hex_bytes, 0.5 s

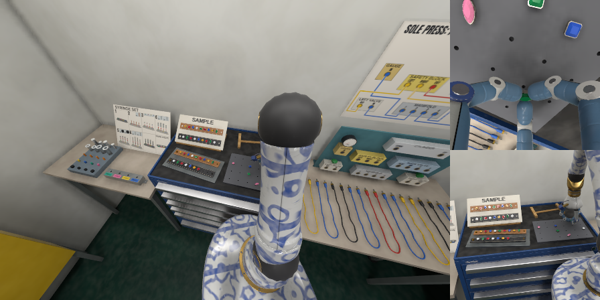R 207 608 432, 0 100 0, 16 0 99, 10, tips 0 -13 132, 12 6 133, -11 6 132. Base. Camera 1605, 0 74 67, 100 0 0

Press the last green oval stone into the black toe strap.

DC36DB69180B80DB6CFFF800800800800800800800800800800800800
